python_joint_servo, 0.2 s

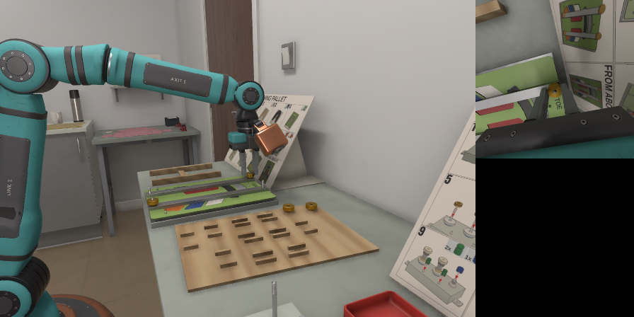R joints 25 9 96 0 75 85, 679 -283 51, 0 0 -100, 94 -33 0, 25. Camera 112 -980 310, 58 78 -24, 79 -61 -4
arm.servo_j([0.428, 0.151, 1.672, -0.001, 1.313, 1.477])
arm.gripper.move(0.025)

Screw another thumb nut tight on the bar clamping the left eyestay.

arm.servo_j([0.427, 0.151, 1.672, 0.001, 1.313, 2.036])
arm.gripper.move(0.015)
